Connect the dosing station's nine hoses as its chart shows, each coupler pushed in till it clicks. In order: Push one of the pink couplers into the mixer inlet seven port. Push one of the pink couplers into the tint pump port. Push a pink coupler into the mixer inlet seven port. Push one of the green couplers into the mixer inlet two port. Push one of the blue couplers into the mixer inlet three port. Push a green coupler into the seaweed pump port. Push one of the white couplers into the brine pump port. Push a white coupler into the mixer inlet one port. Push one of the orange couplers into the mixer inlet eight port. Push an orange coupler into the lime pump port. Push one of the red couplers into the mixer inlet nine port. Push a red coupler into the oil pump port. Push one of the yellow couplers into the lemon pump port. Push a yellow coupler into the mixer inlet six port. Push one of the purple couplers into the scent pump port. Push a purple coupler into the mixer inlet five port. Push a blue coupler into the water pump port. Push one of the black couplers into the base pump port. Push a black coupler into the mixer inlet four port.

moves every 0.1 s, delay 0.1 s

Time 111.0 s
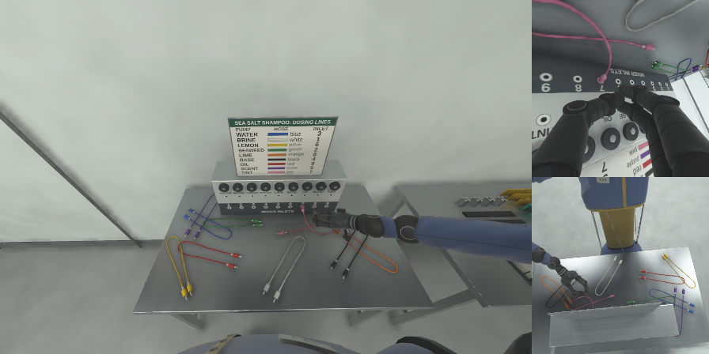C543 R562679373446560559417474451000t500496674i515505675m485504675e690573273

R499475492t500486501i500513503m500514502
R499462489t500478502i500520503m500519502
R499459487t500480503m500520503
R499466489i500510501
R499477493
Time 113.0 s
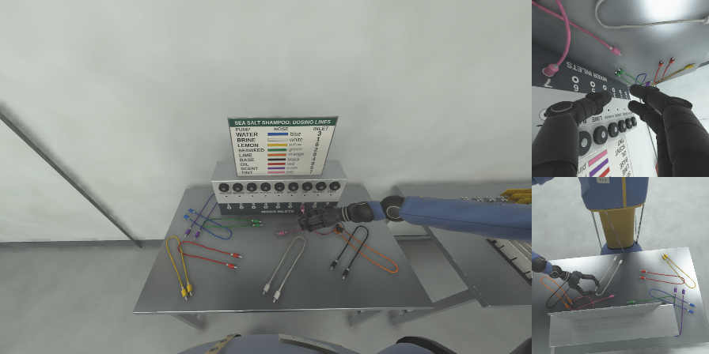C543 R542681367423559523454474415028t500474676i515524678m485524678e682577292

R468532500500481500500
R470532503500482500500e467514549
R474533510500483499500e464513549
R481530516500486499500e465513543
R490522516500491499500
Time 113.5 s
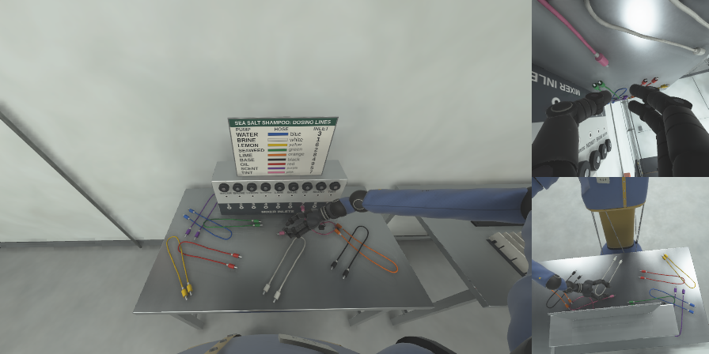C543 R528698369420559498483474405028t500474676i515524678m485524678e668584313

R497512513500495499500
R500504506
hold
hold
hold
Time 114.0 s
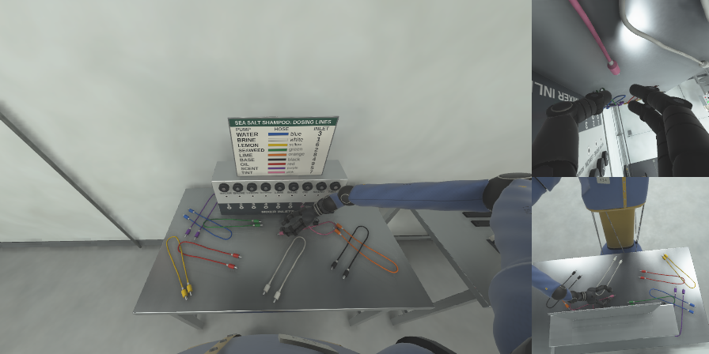C543 R526705374420560491492474404028t500474676i515524678m485524678e660586322

hold
hold
R499499500
hold
hold
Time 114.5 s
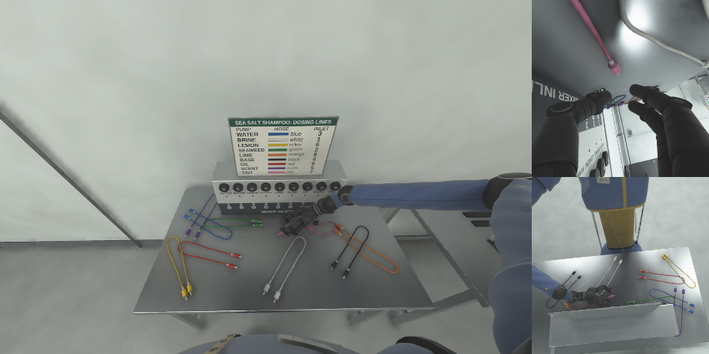C543 R526705375421560491491474404028t500474676i515524678m485524678e660586322

R499506499t500501500i500499500m500498500
R499514500500499500500t500502500
R499519500t500507498i500495498m500494498
R499521501501499499500t500501500i500499500m500498500
R499520499t500505498i500495499m500495498
